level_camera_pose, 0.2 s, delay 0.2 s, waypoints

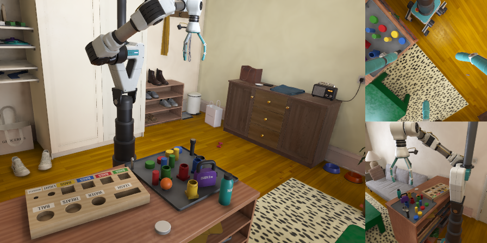R 64 190 1624, 0 100 0, 49 0 87, 130, tips 0 -71 200, 62 36 200, -62 36 200. Base. Camera 738, 3 35 94, 100 -8 0
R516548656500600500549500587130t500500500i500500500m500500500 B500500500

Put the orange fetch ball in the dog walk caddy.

R513557639500600500539500592110t500511500i490495500m510495500 B500501500
